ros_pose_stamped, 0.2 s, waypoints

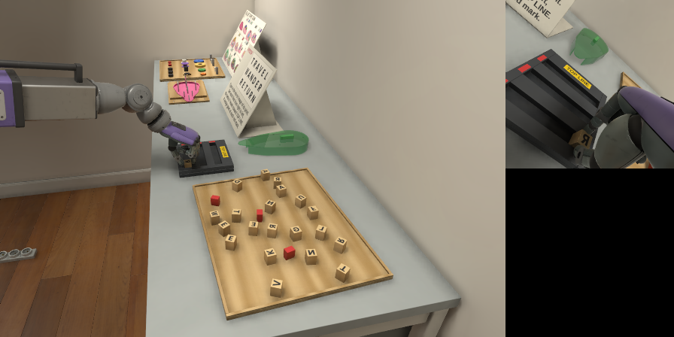R 746 12 862, 0 -1 -100, 93 -36 1, 2, tips 16 30 122, 16 62 122, 7 33 72, -8 28 68, -16 31 59. Base. Camera 410 -815 1385, 48 70 -53, 83 -56 1
pose: {position: {x: 0.7463, y: 0.0121, z: 0.8618}, orientation: {x: 0.824, y: 0.567, z: -0.003, w: 0.006}}
gripper: {position: 0.0022}
thumb: {thumb_x: 0.0157, thumb_y: 0.0303, thumb_z: 0.1224}
index: {index_x: 0.0161, index_y: 0.0622, index_z: 0.1223}
middle: {middle_x: 0.0066, middle_y: 0.0328, middle_z: 0.0723}
ring: {ring_x: -0.0081, ring_y: 0.0285, ring_z: 0.0678}
little: {little_x: -0.0165, little_y: 0.0308, little_z: 0.0588}
base: {forward: 0.0000, left: 0.0000, turn_left: 0.000}

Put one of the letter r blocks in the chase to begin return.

pose: {position: {x: 0.7463, y: 0.0120, z: 0.8618}, orientation: {x: 0.824, y: 0.567, z: -0.003, w: 0.006}}
gripper: {position: 0.0032}
thumb: {thumb_x: 0.0158, thumb_y: 0.0299, thumb_z: 0.1223}
index: {index_x: 0.0158, index_y: 0.0628, index_z: 0.1221}
middle: {middle_x: 0.0066, middle_y: 0.0323, middle_z: 0.0730}
ring: {ring_x: -0.0081, ring_y: 0.0284, ring_z: 0.0668}
little: {little_x: -0.0155, little_y: 0.0309, little_z: 0.0588}
